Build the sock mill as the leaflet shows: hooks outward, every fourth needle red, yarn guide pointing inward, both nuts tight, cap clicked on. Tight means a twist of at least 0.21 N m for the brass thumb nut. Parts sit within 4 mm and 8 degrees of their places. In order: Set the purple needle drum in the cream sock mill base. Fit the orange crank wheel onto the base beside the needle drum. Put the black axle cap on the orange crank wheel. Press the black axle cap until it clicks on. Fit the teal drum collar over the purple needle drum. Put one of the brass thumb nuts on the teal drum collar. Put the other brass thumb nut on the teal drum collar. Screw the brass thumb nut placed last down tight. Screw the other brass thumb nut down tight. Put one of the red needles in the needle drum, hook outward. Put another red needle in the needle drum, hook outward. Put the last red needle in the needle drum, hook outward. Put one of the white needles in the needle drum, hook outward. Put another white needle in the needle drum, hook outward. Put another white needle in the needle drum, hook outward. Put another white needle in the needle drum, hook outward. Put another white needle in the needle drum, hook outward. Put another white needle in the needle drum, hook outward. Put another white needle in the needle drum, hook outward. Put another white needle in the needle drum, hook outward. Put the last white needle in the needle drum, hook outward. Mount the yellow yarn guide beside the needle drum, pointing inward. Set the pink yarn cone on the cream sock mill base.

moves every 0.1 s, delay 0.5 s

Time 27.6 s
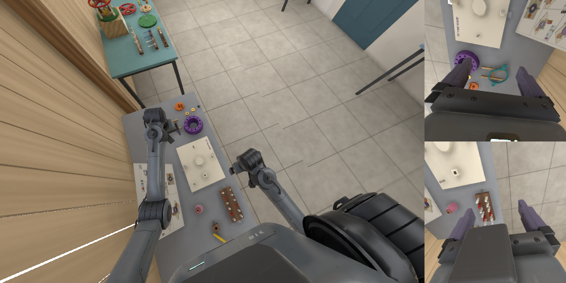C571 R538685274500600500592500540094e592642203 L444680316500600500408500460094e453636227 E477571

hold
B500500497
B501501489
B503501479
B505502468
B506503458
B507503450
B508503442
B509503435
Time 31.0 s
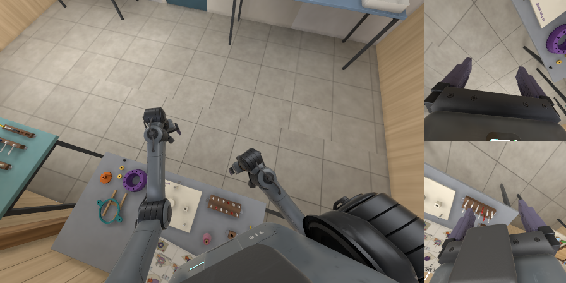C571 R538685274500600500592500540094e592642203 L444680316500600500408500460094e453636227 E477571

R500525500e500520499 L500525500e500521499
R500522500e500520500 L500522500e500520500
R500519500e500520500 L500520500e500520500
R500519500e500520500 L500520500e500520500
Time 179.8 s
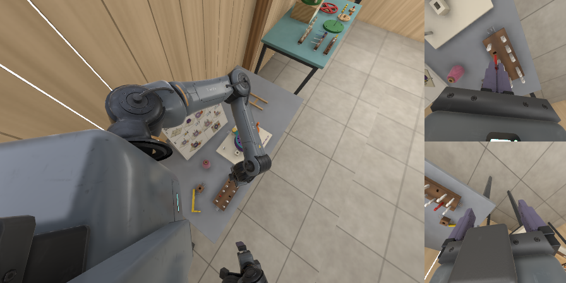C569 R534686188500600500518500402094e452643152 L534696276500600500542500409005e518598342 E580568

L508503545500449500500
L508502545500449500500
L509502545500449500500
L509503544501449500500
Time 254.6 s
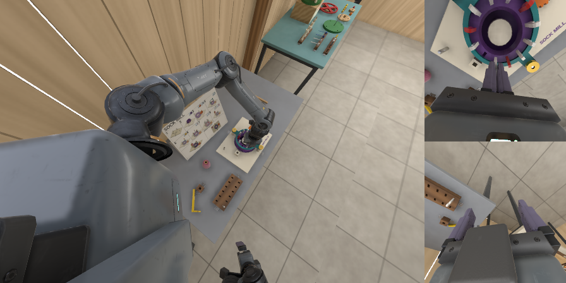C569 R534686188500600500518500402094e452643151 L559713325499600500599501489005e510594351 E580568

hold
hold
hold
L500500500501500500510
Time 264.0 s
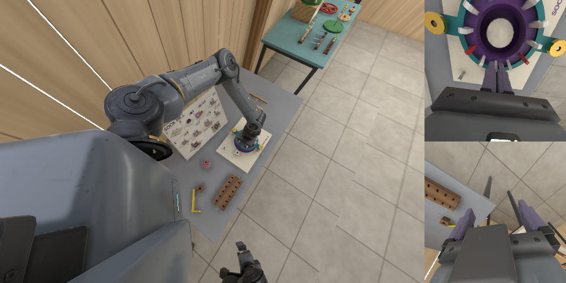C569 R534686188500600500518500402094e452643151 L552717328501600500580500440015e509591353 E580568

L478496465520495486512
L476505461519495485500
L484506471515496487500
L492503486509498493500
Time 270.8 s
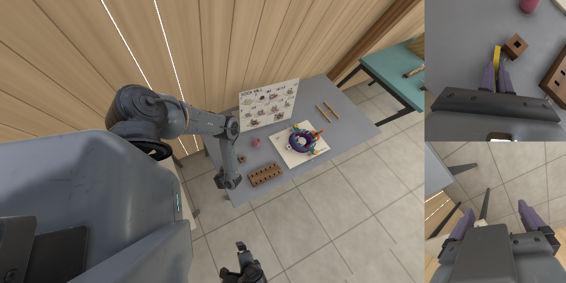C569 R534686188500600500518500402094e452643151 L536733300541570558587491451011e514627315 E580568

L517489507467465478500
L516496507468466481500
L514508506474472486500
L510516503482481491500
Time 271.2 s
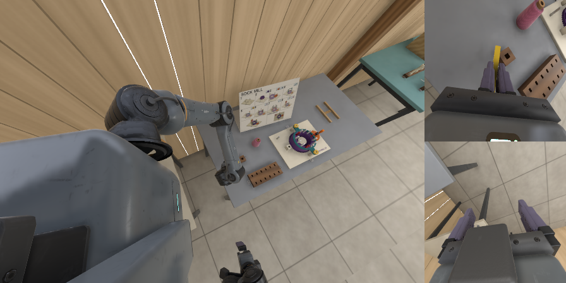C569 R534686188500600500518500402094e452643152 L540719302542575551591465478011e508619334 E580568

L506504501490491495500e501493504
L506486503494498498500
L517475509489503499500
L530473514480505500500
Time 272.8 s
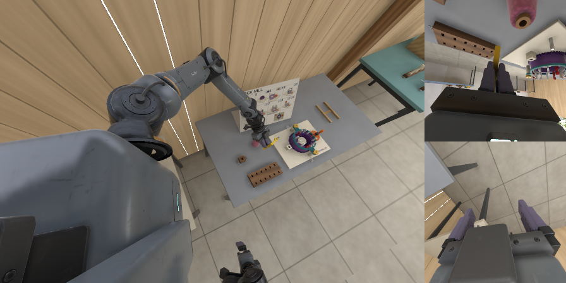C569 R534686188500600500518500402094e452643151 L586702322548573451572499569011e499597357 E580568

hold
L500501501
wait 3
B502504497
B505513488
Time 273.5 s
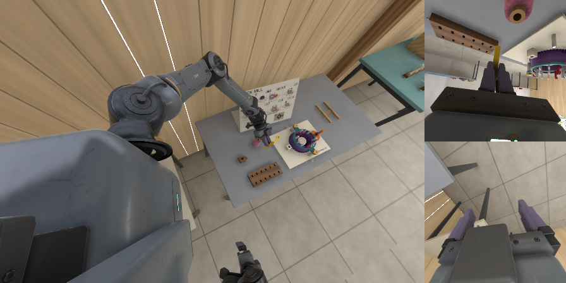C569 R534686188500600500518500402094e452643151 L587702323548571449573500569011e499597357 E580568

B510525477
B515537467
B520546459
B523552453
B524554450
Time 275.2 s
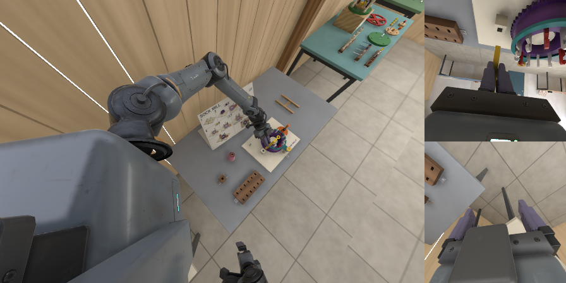C569 R534686188500600500518500402094e452643151 L587702323548571449573500569011e499597357 E580568

hold
L499509501
L498517502
L498520501
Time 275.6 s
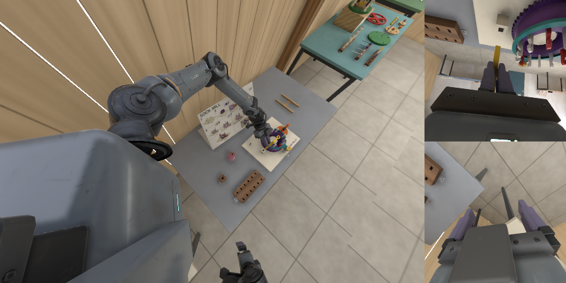C569 R534686188500600500518500402094e452643151 L587702323548571449573500569011e499597357 E580568

L500518500
L501511500
hold
hold
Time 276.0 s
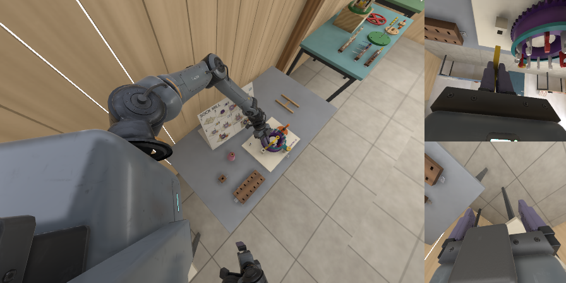C569 R534686188500600500518500402094e452643151 L587706324548571449573500569011e500599355 E580568

hold
hold
hold
hold
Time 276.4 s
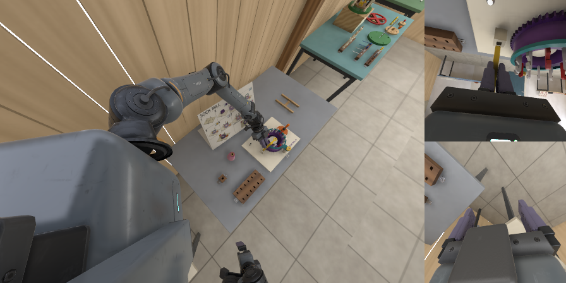C569 R534686188500600500518500402094e452643151 L587711324548571449573500569011e501603352 E580568

L500499500
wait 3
L501504500499499499500
L501509500
L500510499499499499500
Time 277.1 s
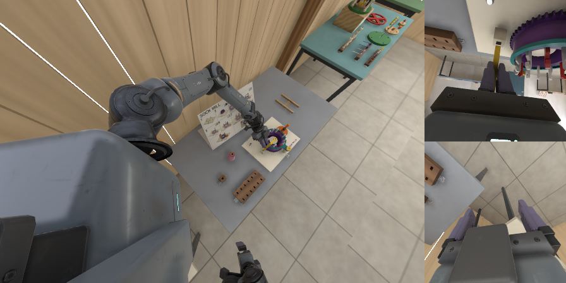C569 R534686188500600500518500402094e452643151 L587711324548571449573500569011e501603353 E580568

L500509499
L499510501
L500513500
L500514500
L500513500
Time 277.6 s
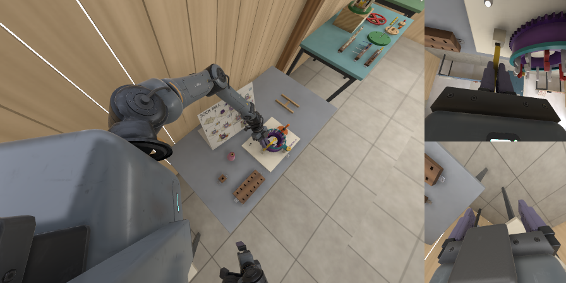C569 R534686188500600500518500402094e452643151 L587713324549570449572500569011e501606351 E580568

L500508500
hold
hold
L500500501500500500511
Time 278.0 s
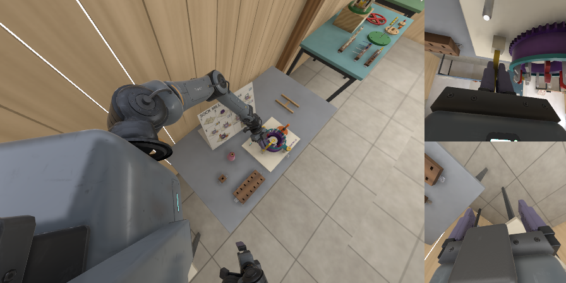C569 R534686188500600500518500402094e452643151 L587718324550569448572500570011e502611347 E580568

hold
hold
hold
hold
hold
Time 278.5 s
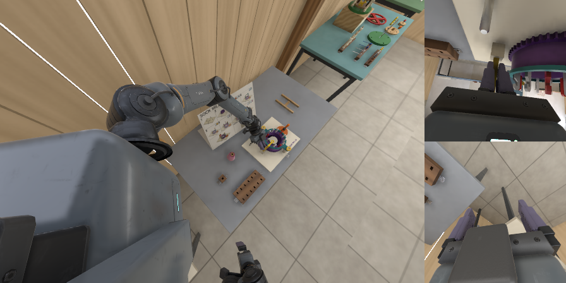C569 R534686188500600500518500402094e452643151 L587721324550570449572500570011e503612345 E580568

L498498501
L490489507501501500500
L481480512504503500500
L466482505515512501500
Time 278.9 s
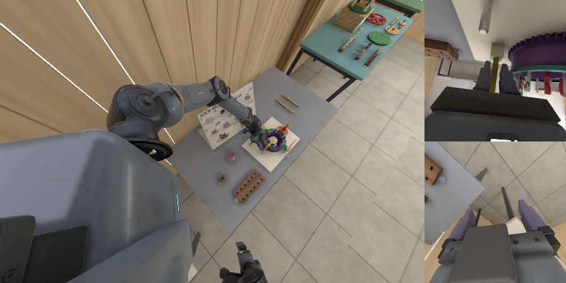C569 R534686188500600500518500402094e452643151 L587721324550570449572500570022e503612345 E580568

L452489490526521502514e494455527
L443493480532529504500e500457519
L437494478534534507500e503467511
L435493478532537511500e507480503
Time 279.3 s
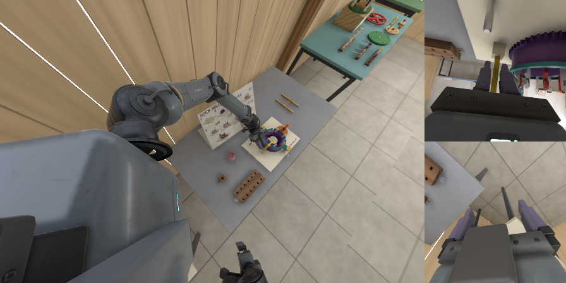C569 R534686188500600500518500402094e452643152 L583716326549571450573498568022e499607352 E580568

L435493479529539514500e516489495
L448500483523533513500e521502488
L464510489515524510500e521512484
L480512493508513507500
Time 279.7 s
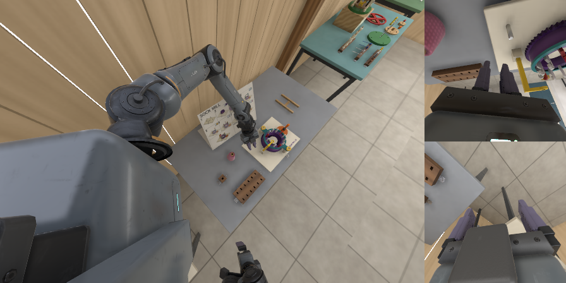C569 R534686188500600500518500402094e452643152 L559712320528592471594480528036e497589361 E580568

L493506497503505503500
L499501500
hold
hold
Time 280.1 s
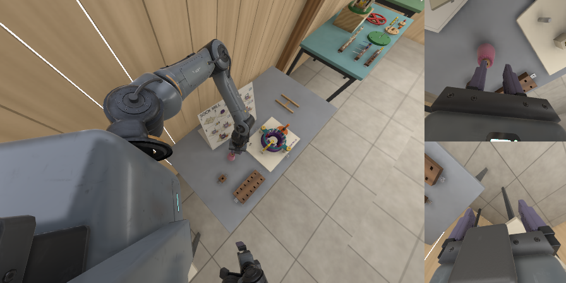C569 R534686188500600500518500402094e452643151 L536713312503600497597497477036e504589357 E580568

L500507500
L499516502500500501496
L499515502
L500506501500500500496
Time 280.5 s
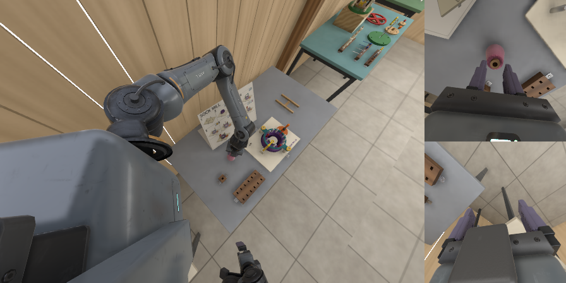C569 R534685188500600500518500402094e452643151 L534714312500600500596500472036e506590356 E580568

hold
L500500500500500500496
hold
hold
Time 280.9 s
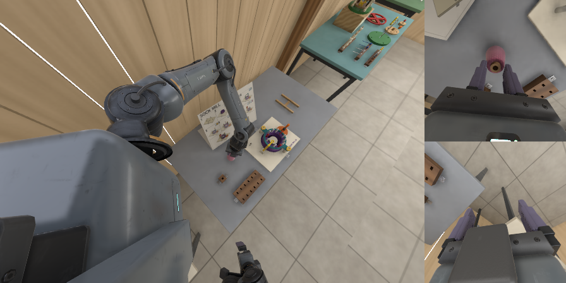C569 R534685188500600500518500402094e452643151 L534719312499600500596501472036e507593354 E580568

hold
L499500500500500500496
hold
L500500500500500500496
hold
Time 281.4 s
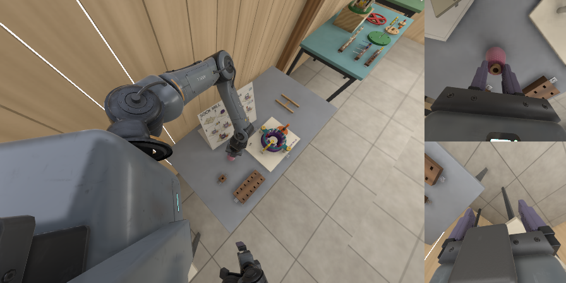C569 R534685188500600500518500402094e452643151 L534719312500600500596500472028e507593354 E580568

L500500500500500500496
hold
L500500500500500500496
hold
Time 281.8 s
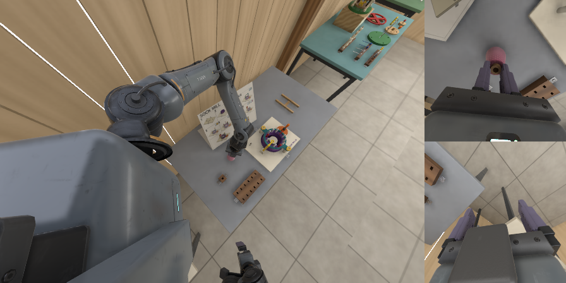C569 R534685188500600500518500402094e452643151 L534719312500600500596500472021e507593354 E580568

L500500500500500500505
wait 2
L504489503500501500500
L511478507500504500500
L525475516500510500500
L537478523500516500500
L544479526500519500500
L545480527500519500500e510489496
L544482527500519500500
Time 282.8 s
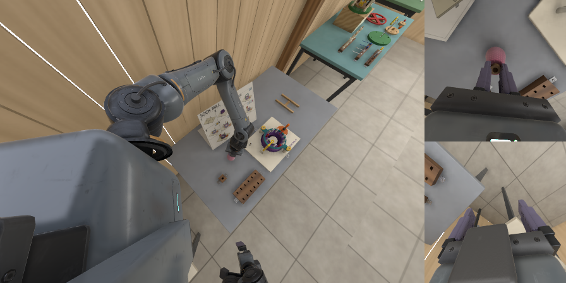C569 R534685188500600500518500402094e452643152 L535715313500600500596500471021e506590356 E580568

L540487525501517500500
L531498519501513499500
L520508512500509499500
L509508506500505500500
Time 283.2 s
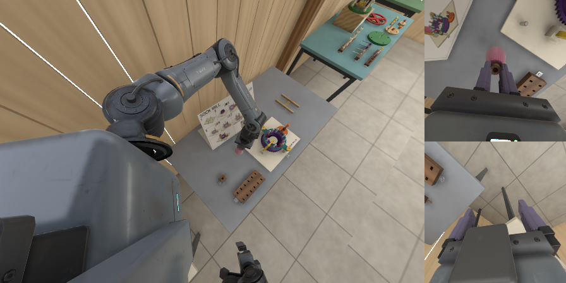C569 R534685188500600500518500402094e452643151 L551706323500600500585500448021e510583355 E580568

hold
hold
hold
hold
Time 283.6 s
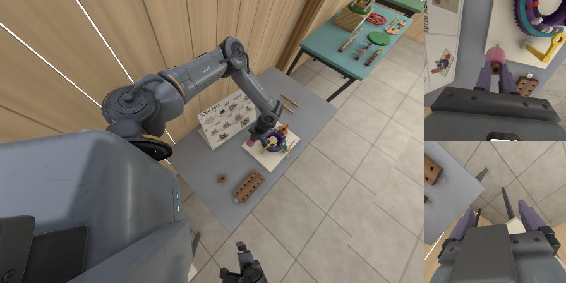C569 R534685188500600500518500402094e452643151 L567702333500600500571500430021e516583350 E580568

hold
L500504501
L500509501500500501500
L499516500
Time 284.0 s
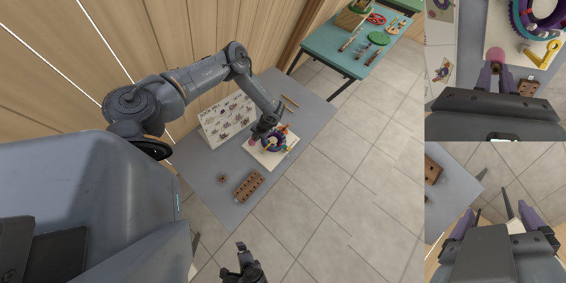C569 R534685188500600500518500402094e452643151 L568704334500600500569500428021e517583350 E580568

L499521499
L500522500
L500520500
L500512500
hold
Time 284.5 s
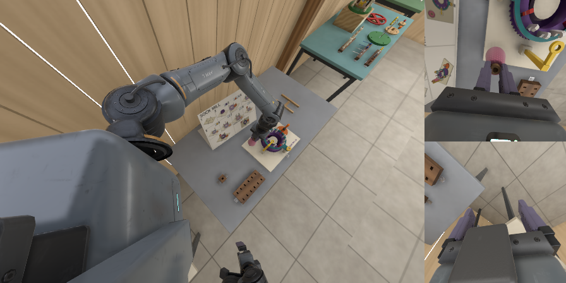C569 R534685188500600500518500402094e452643151 L568706334499600500569501428021e518586348 E580568

hold
L500500501500500500511
hold
L500500500
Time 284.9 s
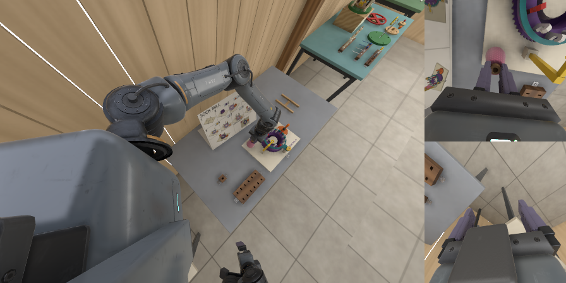C569 R534685188500600500518500402094e452643151 L568716334499600500569501428021e519591344 E580568

hold
hold
hold
L500498500
L498487499
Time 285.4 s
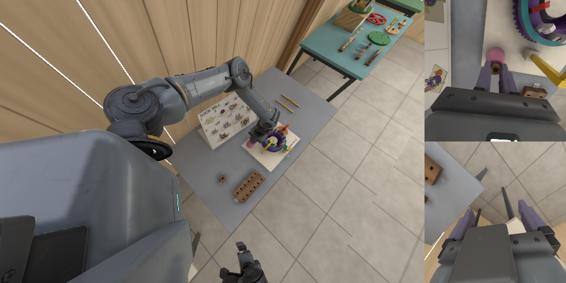C569 R534685188500600500518500402094e452643151 L568716334499600500569501428021e519591344 E580568

L493475497
L482466493e486474522
L471463488500500500528e478473526
L465463485e475475525
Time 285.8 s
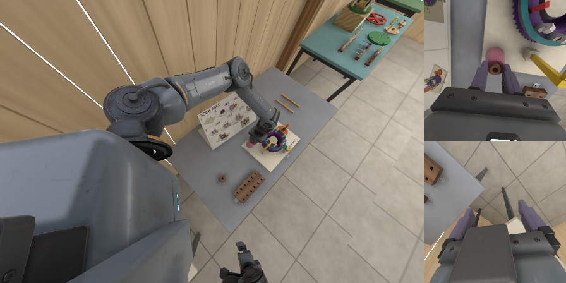C569 R534685188500600500518500402094e452643151 L568716334499600500569501428032e519591344 E580568

L465466484
L471472487499500500500
L478480490
L488489495
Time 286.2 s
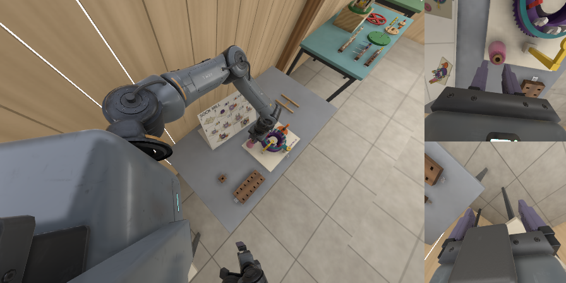C569 R534686188500600500518500402094e452643152 L563704332499600500569501428032e512581354 E580568

L497497498500500500500
hold
hold
L500500500
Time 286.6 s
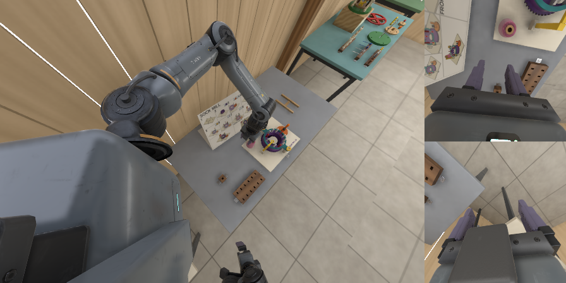C569 R534686188500600500518500402094e452643152 L549690326500600500569500428058e502574362 E580568

hold
hold
hold
hold
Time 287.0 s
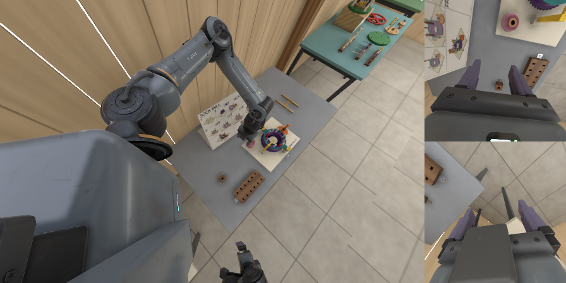C569 R534686188500600500518500402094e452643151 L547688325500600500569500428060e502574362 E580568

hold
hold
hold
hold
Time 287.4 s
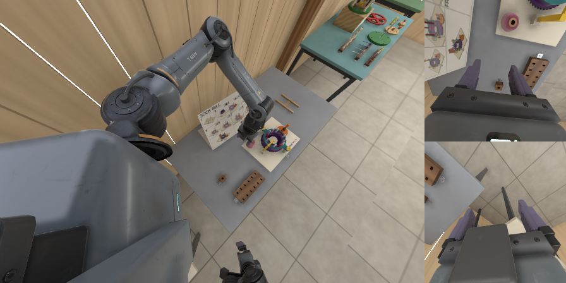C569 R534686188500600500518500402094e452643151 L547688325500600500569500428060e502574362 E580568

hold
hold
hold
hold
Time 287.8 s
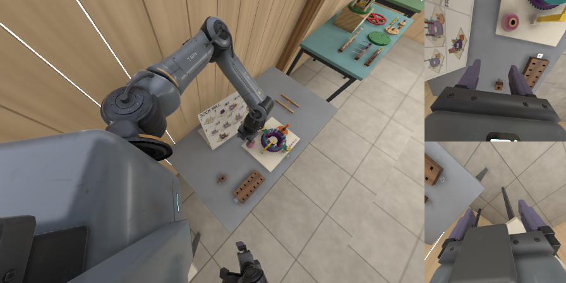C569 R534686188500600500518500402094e452643151 L547688325500600500569500428060e502574362 E580568

done
